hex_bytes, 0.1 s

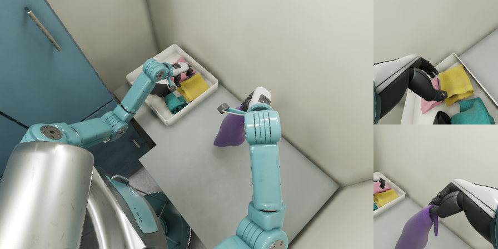R 144 581 335, -20 93 30, 61 -12 78, 0, tips 15 37 125, 22 48 125, 4 46 125. L -67 804 614, 9 99 10, -67 14 -73, 52, tips 15 -13 124, 21 -80 125, 4 -80 125. Base. Camera 1744, -6 90 43, 100 7 0

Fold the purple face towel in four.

800800800800800800FFF800800800800800800800800800800800800800800800760800800800800800800800800800800800800
